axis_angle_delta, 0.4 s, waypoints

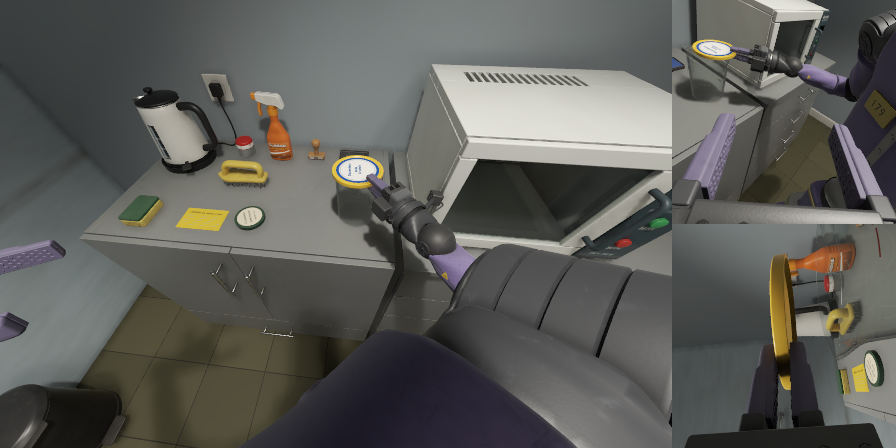R 331 -341 1046, 99 -14 1, 1 0 -100, 8. L 305 99 1189, -21 -98 -7, -97 20 15, 68. Camera 90 -49 1358, 49 -40 -77, -63 -78 0

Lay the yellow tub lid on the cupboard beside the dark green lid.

right position: 4.6 7.6 1.2; rotation: 0.00 0.48 0.88 12.7; gripper: 0.6
left position: 0.0 0.1 0.0; rotation: -0.77 -0.63 0.07 0.1
